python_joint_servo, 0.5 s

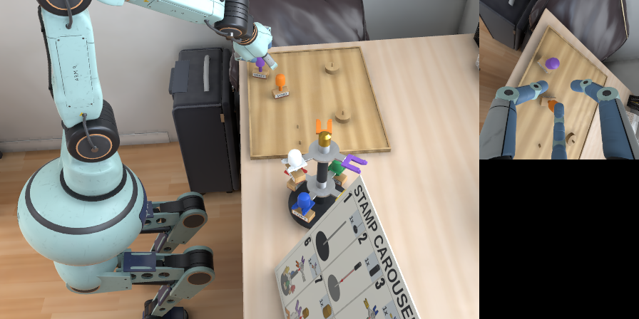R joints -9 -11 121 40 37 -13, 436 164 861, 34 47 -81, 94 -19 29, 42, tips 0 -29 146, 25 15 147, -25 15 147. Torso joints 9. Base. Camera 252 -887 1644, 6 67 -74, 98 -17 -7
arm.servo_j([-0.154, -0.194, 2.111, 0.691, 0.642, -0.231])
arm.gripper.move(0.042)
arm.move_thumb(0.000, -0.029, 0.146)
arm.move_index(0.025, 0.015, 0.147)
arm.move_middle(-0.025, 0.015, 0.147)
torso.move(0.009)
base.move(0.000, 0.000, 0.000)

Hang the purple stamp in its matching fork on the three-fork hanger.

arm.servo_j([-0.295, -0.154, 2.141, 0.680, 0.526, -0.179])
arm.move_thumb(0.000, -0.028, 0.146)
